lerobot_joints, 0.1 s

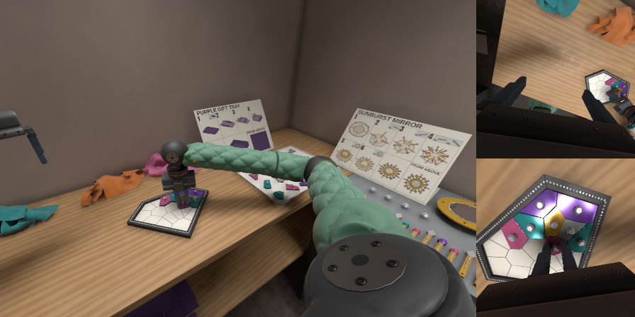R joints 53 62 -52 116 -104 100 83, 677 -370 30, 0 1 -100, -58 -81 0, 20. L joints 105 25 -89 92 -77 96 -112, 788 -10 294, 0 0 -100, 0 -100 0, 110. Torso joints 545. Base. Camera 124 -71 550, 59 -64 -49, -74 -68 1
{"right_j1.pos": 52.6, "right_j2.pos": 61.8, "right_j3.pos": -52.2, "right_j4.pos": 116.0, "right_j5.pos": -103.6, "right_j6.pos": 100.1, "right_j7.pos": 82.7, "right_grip.pos": 19, "left_j1.pos": 104.8, "left_j2.pos": 25.2, "left_j3.pos": -89.1, "left_j4.pos": 92.4, "left_j5.pos": -76.6, "left_j6.pos": 96.4, "left_j7.pos": -111.9, "left_grip.pos": 100, "t1.pos": 545.4, "forward.pos": 0.0, "left.pos": 0.0, "turn_left.pos": 0.0}

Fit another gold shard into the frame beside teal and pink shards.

{"right_j1.pos": 53.3, "right_j2.pos": 62.3, "right_j3.pos": -51.5, "right_j4.pos": 116.3, "right_j5.pos": -102.6, "right_j6.pos": 101.0, "right_j7.pos": 82.8, "right_grip.pos": 19, "left_j1.pos": 104.8, "left_j2.pos": 25.2, "left_j3.pos": -89.1, "left_j4.pos": 92.4, "left_j5.pos": -76.6, "left_j6.pos": 96.4, "left_j7.pos": -111.9, "left_grip.pos": 100, "t1.pos": 545.5, "forward.pos": 0.0, "left.pos": 0.0, "turn_left.pos": 0.0}
